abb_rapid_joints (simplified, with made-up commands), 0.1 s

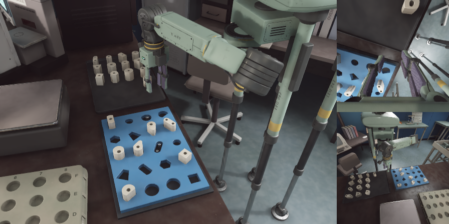R joints -70 111 65 131 58 94 5, 539 -14 89, 0 0 -100, -95 -32 0, 43. Torso joints 604. Base. Camera 753 801 659, -23 -73 -64, -95 31 0
MoveAbsJ [-70.4,110.9,65.4,130.9,58.2,93.6,5.0], v10, fine, tool0;
g_MoveTo 43.4;
Set_torso [604.3];
Set_base [0.0,0.0,0.0];

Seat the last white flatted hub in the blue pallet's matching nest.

MoveAbsJ [-59.9,110.9,66.2,129.5,58.5,93.4,-1.6], v500, fine, tool0;
Set_torso [603.4];
Set_base [0.0,-0.1,0.0];
